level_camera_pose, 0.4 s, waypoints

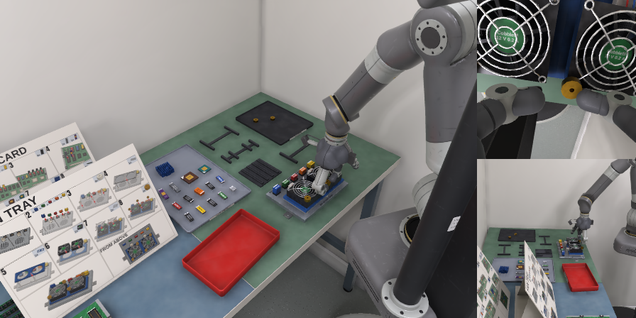R 253 814 869, 0 100 1, 63 0 78, 29, tips 0 -23 158, 30 124 157, 0 29 162, -30 125 157. Base. Camera 885, -2 63 78, 100 3 0
R563704467500600501563500578029t500500500i500500500m500500500r500500500 B500500500

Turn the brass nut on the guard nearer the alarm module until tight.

R567704468500600500563500578019i500500501m500489497
